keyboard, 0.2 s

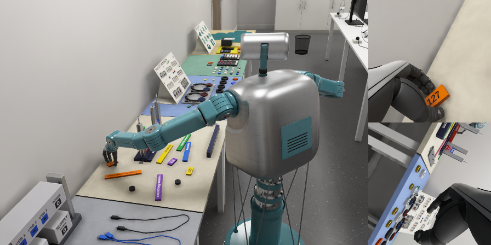R 437 873 1992, -33 32 89, -94 1 -35, 27, tips 15 17 124, 15 76 125, 7 44 74. L -447 990 1461, -1 100 1, 69 1 -72, 39, tips 15 -20 124, 21 -73 125, 4 -74 125. Base. Camera 1005, -3 47 88, 100 6 0

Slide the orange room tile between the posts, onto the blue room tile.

R> x1 L> x1 thumb 0 -2 0 index 0 1 0 middle 0 1 0
